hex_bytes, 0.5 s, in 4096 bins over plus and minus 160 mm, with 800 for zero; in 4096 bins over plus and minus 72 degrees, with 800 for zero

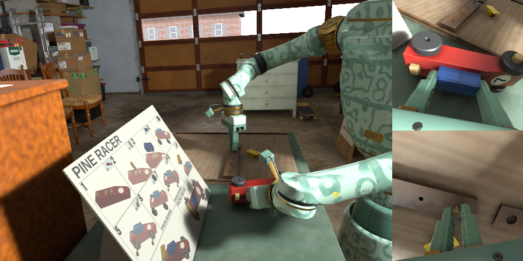R 114 392 1038, 0 100 -1, -30 1 95, 11. L 143 394 683, -13 48 86, 99 0 15, 54. Base. Camera 1175, -2 30 95, 100 6 0

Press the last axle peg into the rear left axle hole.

83079065B7FC8247E3FFF80080080080080080098D800800800
